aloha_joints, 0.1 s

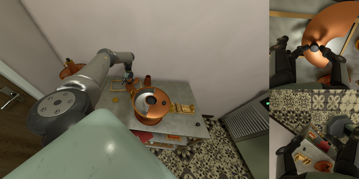R joints 120 58 -131 102 -72 11 -46, 507 -391 214, 0 0 -100, -100 6 0, 66, tips 0 -42 145, 23 103 129, 0 41 147, -23 102 130. L joints 85 45 -126 42 -58 26 -130, 584 566 53, 1 -1 -100, 71 -71 1, 26, tips 0 23 145, 23 -77 145, 0 -21 146, -23 -79 145. Torso joints 805. Base. Head 43 49. Camera 113 53 729, 48 45 -75, 68 -73 0
[1.476, 0.793, -2.194, 0.729, -1.007, 0.458, -2.266, 0.21, 0.000, 0.023, 0.145, 0.023, -0.077, 0.145, 0.000, -0.021, 0.146, -0.023, -0.079, 0.145, 2.086, 1.017, -2.279, 1.788, -1.253, 0.200, -0.802, 0.52, 0.000, -0.042, 0.145, 0.023, 0.103, 0.129, 0.000, 0.041, 0.147, -0.023, 0.102, 0.130, 0.805, 0.000, 0.000, 0.000, 0.746, 0.850]

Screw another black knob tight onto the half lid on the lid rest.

[1.422, 0.795, -2.047, 0.671, -1.091, 0.390, -1.873, 0.29, 0.000, 0.029, 0.145, 0.023, -0.093, 0.136, 0.000, -0.026, 0.146, -0.023, -0.092, 0.137, 2.086, 1.017, -2.279, 1.788, -1.253, 0.200, -0.802, 0.53, 0.000, -0.043, 0.145, 0.023, 0.102, 0.129, 0.000, 0.043, 0.147, -0.023, 0.102, 0.130, 0.805, 0.000, 0.000, 0.000, 0.745, 0.850]
